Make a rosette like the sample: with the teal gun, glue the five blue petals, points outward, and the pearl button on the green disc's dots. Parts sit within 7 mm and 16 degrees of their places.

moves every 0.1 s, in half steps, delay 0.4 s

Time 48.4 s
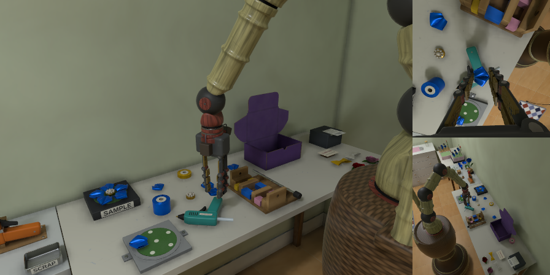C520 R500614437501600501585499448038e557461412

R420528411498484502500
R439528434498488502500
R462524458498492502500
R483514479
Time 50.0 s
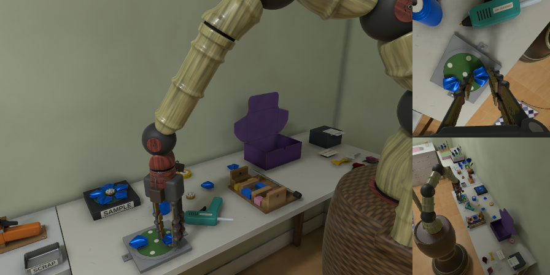C520 R472630407500600500593500463038e535478398

hold
hold
hold
hold
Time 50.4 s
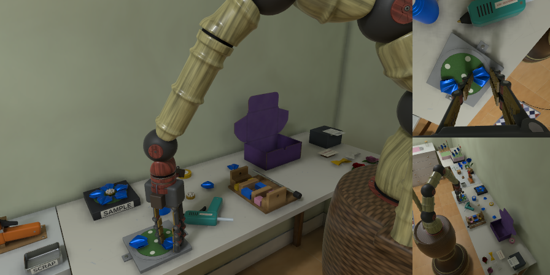C520 R472632407499600500593500463054e535479398

hold
hold
R504478503
R509458509500506500540
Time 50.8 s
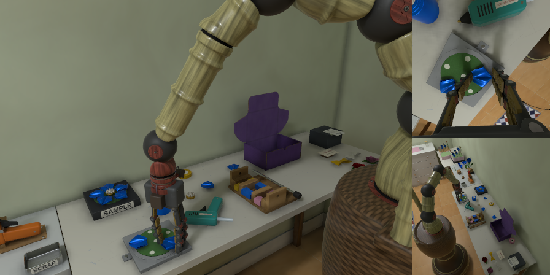C520 R472632407500600500593500463055e535479398

R525442534500522500540
R549444562500540500540
R568460587500552500540
R576482598500558498540
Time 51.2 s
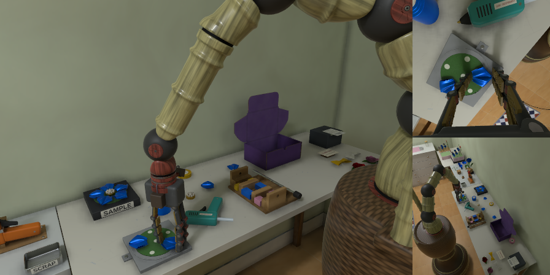C520 R472629407500600500593500462056e537477398

R575506596500558498538
R566520585502552498500
R551522562502540498500
R537518540502528498500
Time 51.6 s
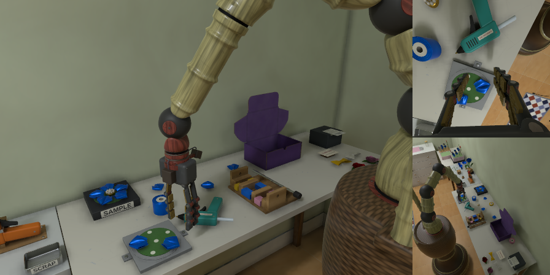C520 R486621425500600499572500431074e546469406

R519510519
hold
hold
hold
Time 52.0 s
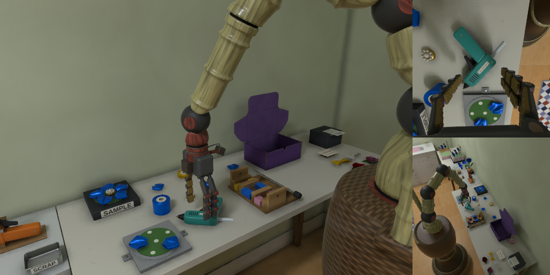C520 R494625436500600500553500415100e549470414

hold
hold
hold
hold
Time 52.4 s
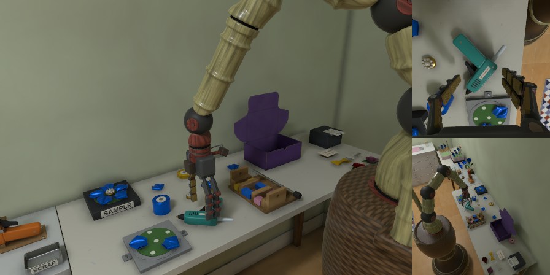C520 R495626437500600500552500414100e549470415

R504496501
R506496501
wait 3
R502518498500502500500
R502536498500502500475
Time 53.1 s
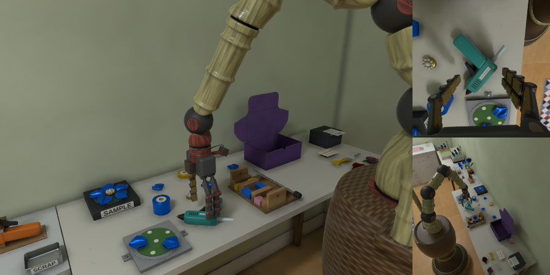C520 R495626437500600500552500414100e549470415

R505546497500502500500
R502536500
R504520499
hold
hold
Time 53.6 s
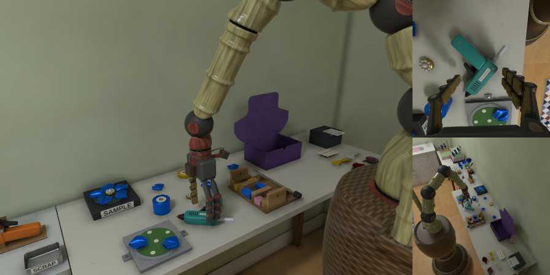C520 R495631437501600500551500414100e546474416

hold
hold
hold
hold
